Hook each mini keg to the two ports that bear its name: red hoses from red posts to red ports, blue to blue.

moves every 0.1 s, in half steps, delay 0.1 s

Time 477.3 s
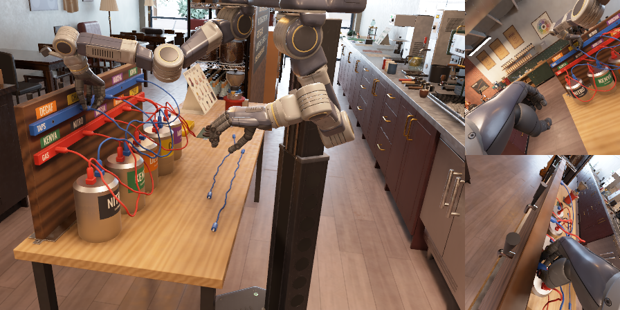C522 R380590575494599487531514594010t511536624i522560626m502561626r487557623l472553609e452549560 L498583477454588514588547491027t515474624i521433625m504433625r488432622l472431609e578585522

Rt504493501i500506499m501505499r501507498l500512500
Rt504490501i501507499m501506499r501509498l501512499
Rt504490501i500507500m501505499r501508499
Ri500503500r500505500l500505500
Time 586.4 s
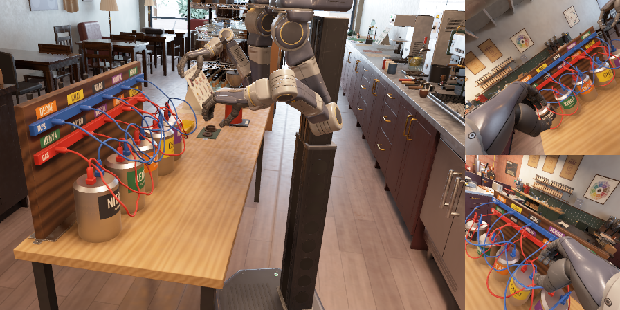C522 R458578661475591466408467479026t515526624i521567626m504567625r488568622l473570609e531596650 L492583528460588525583546469027t515474624i521433625m504432625r488432622l472430610e578587554

R571518510514462525500e633462544
R565516508508468521500e593464512
R553514505502474518500
R528508501499484510500
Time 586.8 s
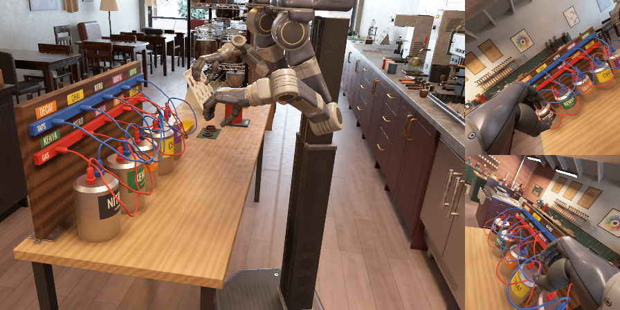C522 R472582663469589468422456454026t515526624i521567626m504567625r488568622l473570609e560589659 L492583529460588525583546469027t515474624i521433625m504432625r488432622l472430610e578587554

hold
L500500500
hold
hold
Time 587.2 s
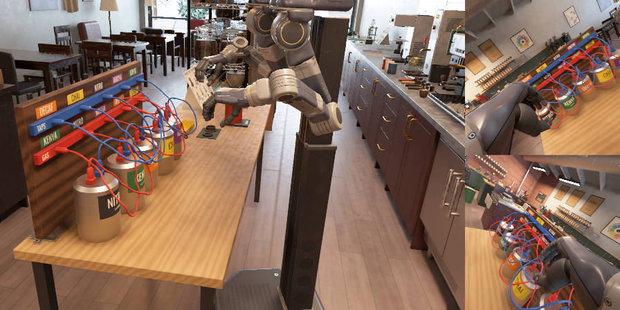C522 R475583663467588465428453449026t515526624i521567626m504567625r488568622l473570609e563587658 L492583528460588525583546469027t515474624i521433625m504432625r488432622l472430610e578587554

R502500500
R502500500
hold
hold
hold
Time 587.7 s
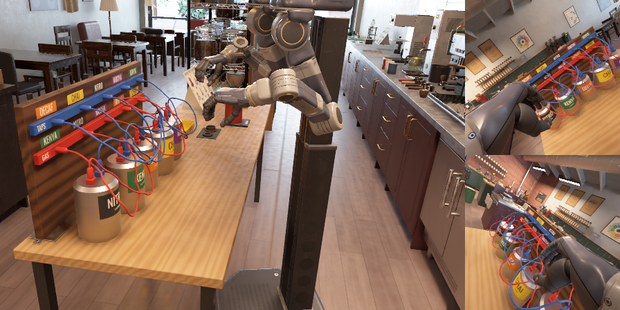C522 R475583663467588465428453449026t515526624i521567626m504567625r488568622l473570609e563587658 L492583528460588525583546469027t515474624i521433625m504432625r488432622l472430610e578587554

hold
hold
hold
hold
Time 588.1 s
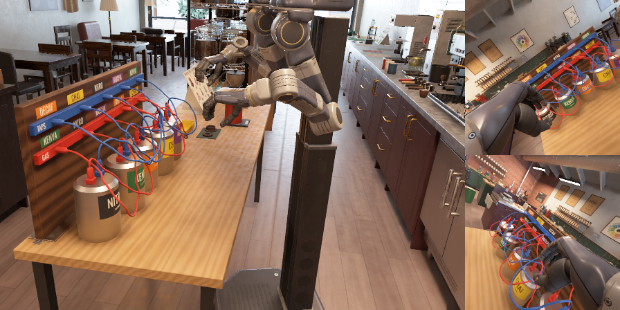C522 R475583663467588465428453449026t515526624i521567626m504567625r488568622l473570609e563587658 L492583529460588525583546469027t515474624i521433625m504432625r488432622l472430610e578587554

hold
hold
hold
hold
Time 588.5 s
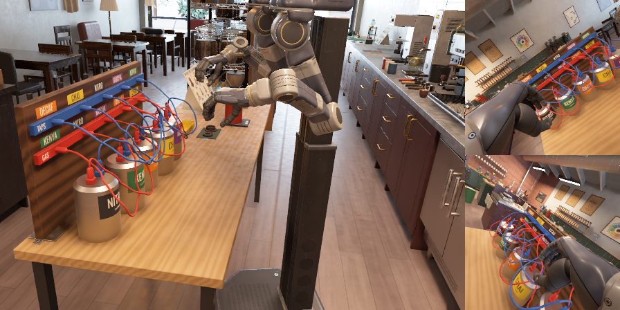C522 R475583663467588465428453449026t515526624i521567626m504567625r488568622l473570609e563587658 L492583529460588525583546469027t515474624i521433625m504432625r488432622l472430610e578587554

done
